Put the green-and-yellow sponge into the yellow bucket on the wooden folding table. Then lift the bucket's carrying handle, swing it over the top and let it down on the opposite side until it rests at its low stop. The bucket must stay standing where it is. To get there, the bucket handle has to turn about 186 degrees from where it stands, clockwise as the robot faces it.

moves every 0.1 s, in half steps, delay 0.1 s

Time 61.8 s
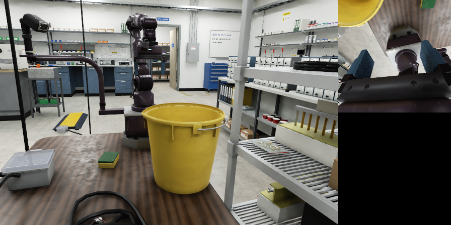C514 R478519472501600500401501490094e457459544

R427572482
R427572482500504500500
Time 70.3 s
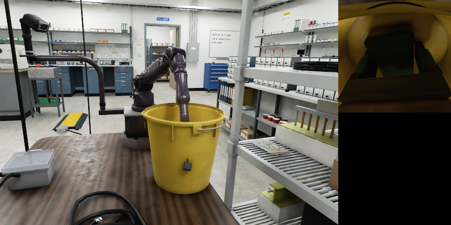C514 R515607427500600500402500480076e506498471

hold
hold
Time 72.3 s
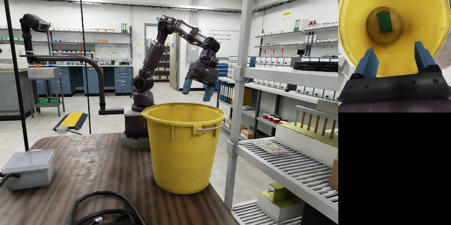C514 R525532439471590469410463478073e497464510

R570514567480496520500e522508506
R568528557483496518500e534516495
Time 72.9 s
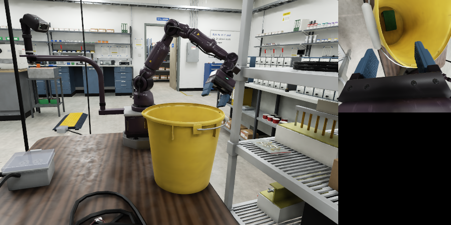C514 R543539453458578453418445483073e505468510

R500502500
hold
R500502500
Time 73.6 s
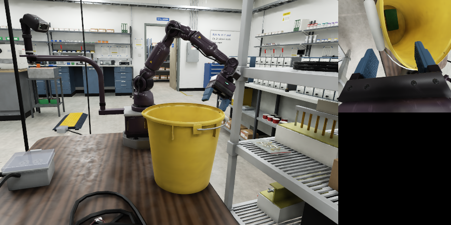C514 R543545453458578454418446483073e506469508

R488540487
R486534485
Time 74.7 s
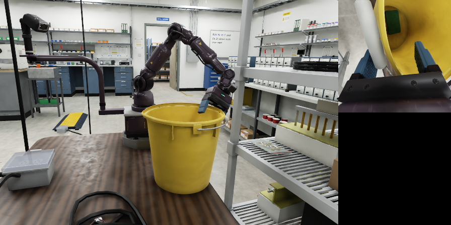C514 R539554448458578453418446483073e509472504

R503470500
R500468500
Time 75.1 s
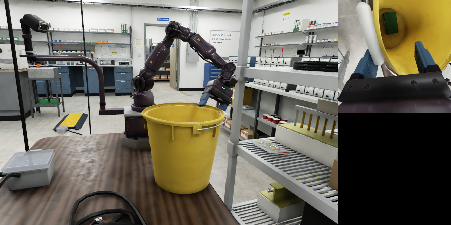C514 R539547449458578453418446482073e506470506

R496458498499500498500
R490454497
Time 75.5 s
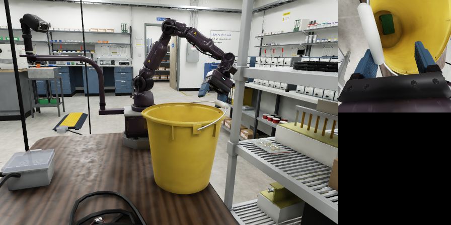C514 R538537448459578453417446483073e502467508

R475442494500500497500
R467442492501500494500
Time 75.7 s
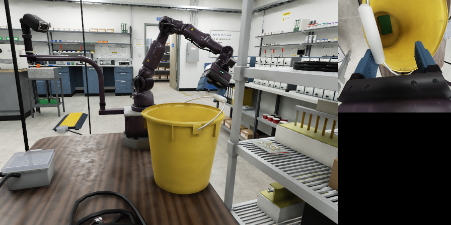C514 R536531448460579454417448483073e499465509

R458444491502500489486
R453450490504500485500
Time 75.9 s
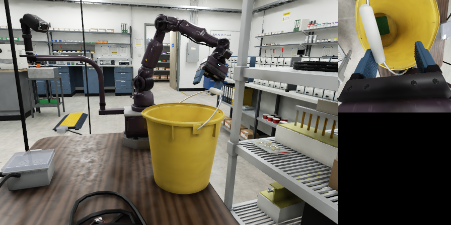C514 R532525447462580454415450482073e494463511

R449458488504500479468
R450472490506500471500
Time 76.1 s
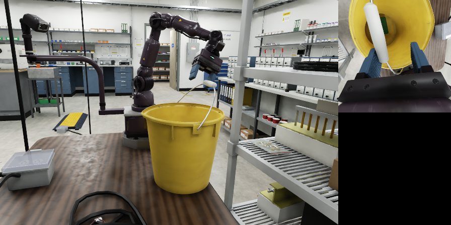C514 R527520446468583455412456481049e488460513

R453484490506500465486
R458492491508500464500
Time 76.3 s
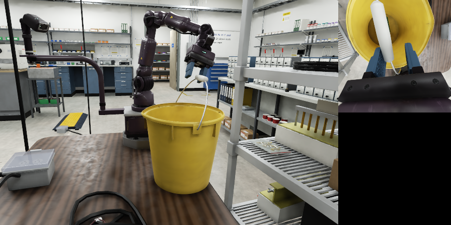C514 R521517445478588457407468481030e481458516

R464498492508500464500
R467500492508502464500
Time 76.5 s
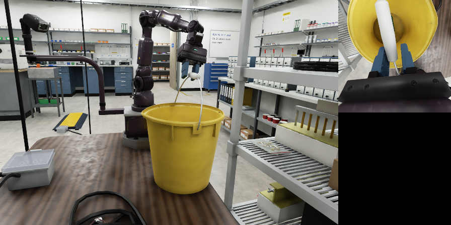C514 R517517444491591460404481480026e476457519

R467500492507502462500
R465500494507500462500
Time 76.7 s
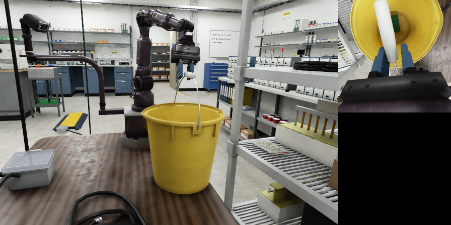C514 R513517443503593463402495480026e472456522

R462502493508500464500
R458506491508500464500
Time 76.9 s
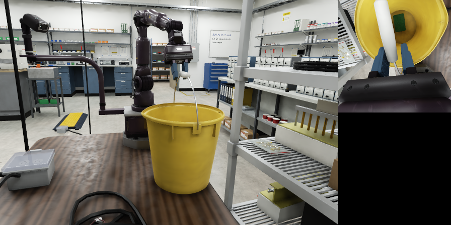C514 R509517442516592465403510480026e469456524

R456510491508500464520
R456512491508500464500
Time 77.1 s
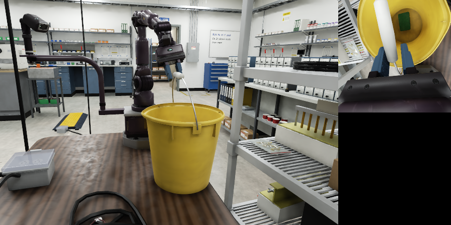C514 R505518441529590468405523481027e467456526

R458516491508500464532
R458526491508500467500
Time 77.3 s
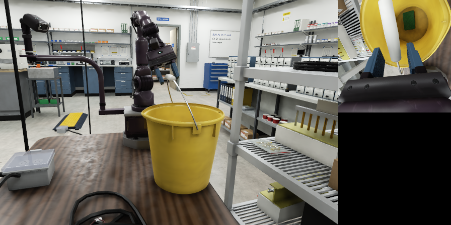C514 R500519440541586470409537482056e466456526

R456534491506500471505
R456542491504500479500
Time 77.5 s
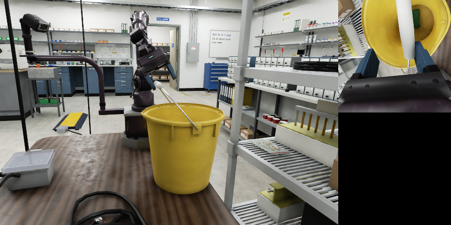C514 R495522439551581473414548483072e466456524

R458548491502500486500
R465550494501500492500
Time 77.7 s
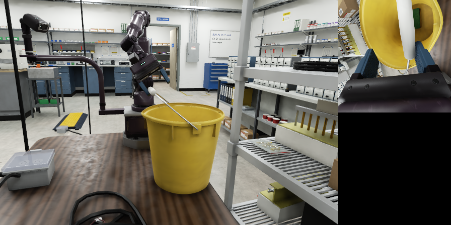C514 R490527438557578474418554484072e468457520

R472548493499500496500
R481546494500498497500
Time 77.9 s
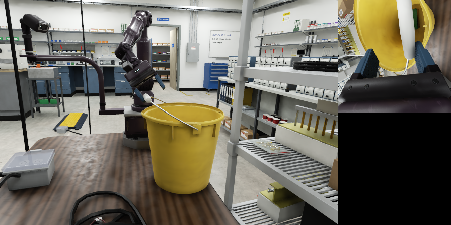C514 R487532438559576474419557484072e470457515

R485542496
R489540498502500499500
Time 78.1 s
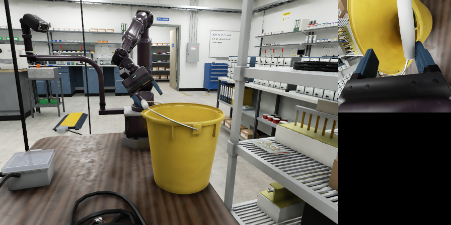C514 R485537437560576474420558483072e472458511

R494536499
R497532500
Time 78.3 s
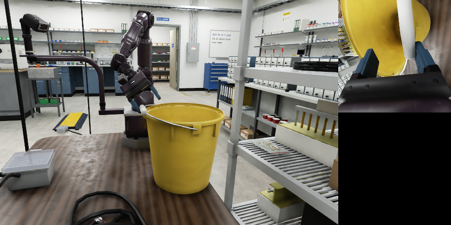C514 R484542437561575475420558484072e473459507

R498528501
R498526501499500498500
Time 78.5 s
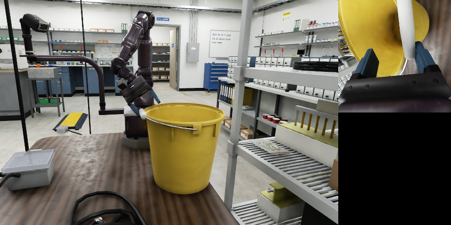C514 R484545437561575475420558484072e474460504

R500522500
R500520500
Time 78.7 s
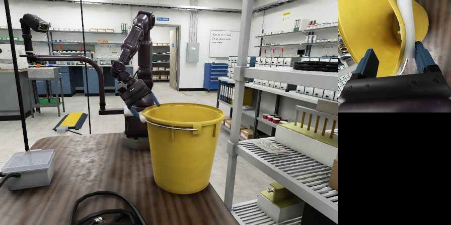C514 R483548437561575474421559484072e474461502

R499516498
R496516498
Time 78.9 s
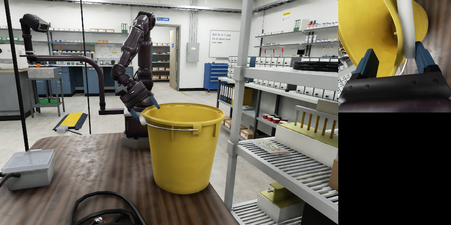C514 R483550437561575474421559483072e475461500

R494514499
hold
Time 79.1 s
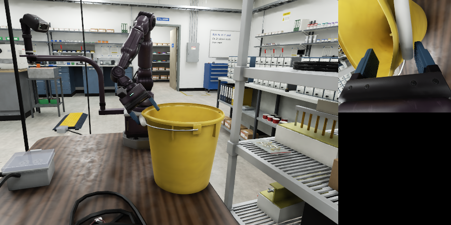C514 R483551437561575474421559483072e475462499

hold
R500500500
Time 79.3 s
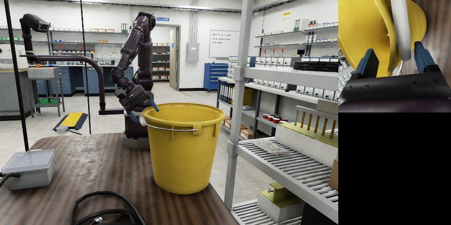C514 R483552437561575474421559483072e475462498

hold
R498498501
R490484503
R480468507500500500503
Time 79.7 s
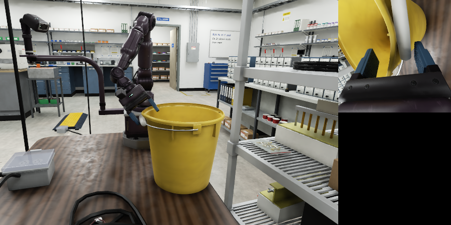C514 R482551437561575474421559483072e475462498

R479446508
R485430506500500500518
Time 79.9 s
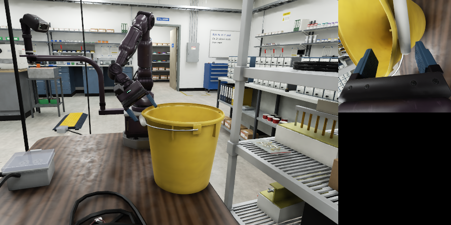C514 R480547438561575474421559484075e474461501

R492416503
R498406501
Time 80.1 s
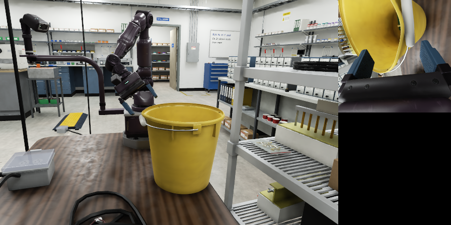C514 R479539439561575474421559483093e472459507

R500402500
R500408500
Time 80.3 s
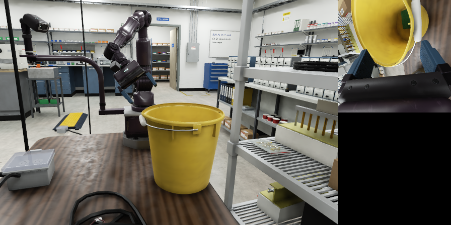C514 R478528439561575474421559483093e469457513

R500424500
R500444500
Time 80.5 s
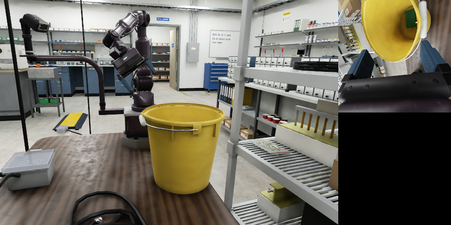C514 R478518439561575474421559483093e467457519

R502470499
hold
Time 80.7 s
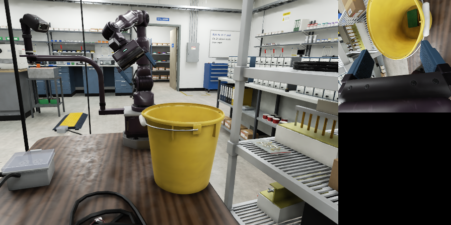C514 R478513439561575474421559484093e466456521

hold
hold
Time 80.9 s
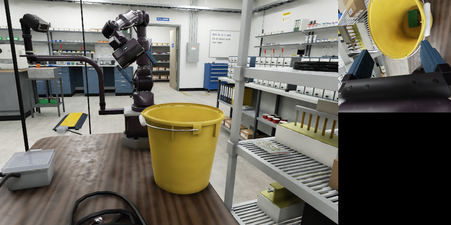C514 R478513439561575474421559483093e466456522

hold
hold
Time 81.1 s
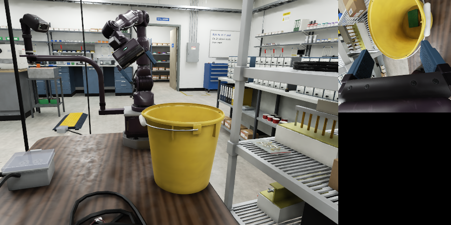C514 R478513439561575474421559483093e466456521

hold
hold
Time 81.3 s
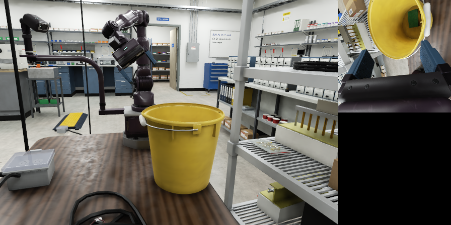C514 R478513439561575474421559483093e466456521

hold
hold
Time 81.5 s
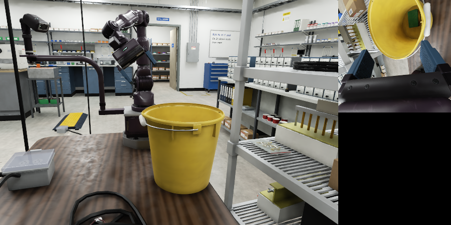C514 R478513439561575474421559483093e466456521

done
